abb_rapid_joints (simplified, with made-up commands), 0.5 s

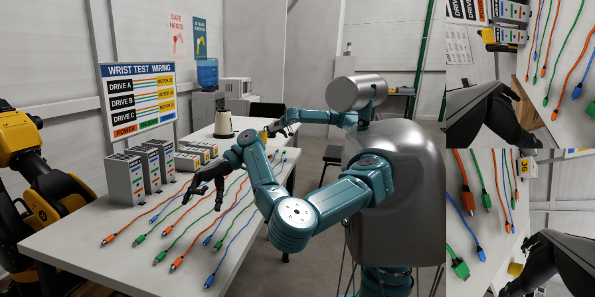R joints 113 83 -91 109 39 -76 16, 555 -566 100, -1 -71 -71, 100 -1 0, 60, tips 15 -5 124, 16 97 125, 6 44 74. L joints 91 61 -54 121 34 -112 18, 550 415 149, 0 71 -71, -100 0 0, 60, tips 15 5 124, 16 -97 125, 6 -44 74. Torso joints 143. Base. Camera 210 1038 530, 38 -88 -30, -92 -39 -2
T_ROB_R: MoveAbsJ [113.0,82.7,-91.0,109.1,39.2,-76.4,15.8], v10, fine, tool0;
T_ROB_R: g_MoveTo 60.0;
T_ROB_R: Set_thumb [15.4,-4.6,124.4];
T_ROB_R: Set_index [15.7,97.0,125.2];
T_ROB_R: Set_middle [6.1,43.7,74.1];
T_ROB_L: MoveAbsJ [90.8,60.9,-54.1,121.4,34.1,-112.0,18.2], v10, fine, tool0;
T_ROB_L: g_MoveTo 59.9;
T_ROB_L: Set_thumb [15.4,4.6,124.4];
T_ROB_L: Set_index [15.7,-97.1,125.2];
T_ROB_L: Set_middle [6.1,-43.6,74.1];
Set_torso [143.4];
Set_base [0.0,0.0,0.0];

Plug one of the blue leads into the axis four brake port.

T_ROB_R: MoveAbsJ [108.6,83.0,-92.9,109.4,35.4,-72.9,20.6], v80, fine, tool0;
T_ROB_R: g_MoveTo 27.9;
T_ROB_R: Set_thumb [15.5,16.2,106.5];
T_ROB_R: Set_index [16.2,72.2,107.6];
T_ROB_R: Set_middle [6.1,43.7,74.0];
T_ROB_L: MoveAbsJ [88.8,47.3,-59.8,97.6,22.9,-98.6,15.4], v300, fine, tool0;
T_ROB_L: g_MoveTo 28.1;
T_ROB_L: Set_thumb [16.5,-16.1,107.1];
T_ROB_L: Set_index [16.7,-72.3,107.6];
T_ROB_L: Set_middle [6.1,-43.6,74.0];
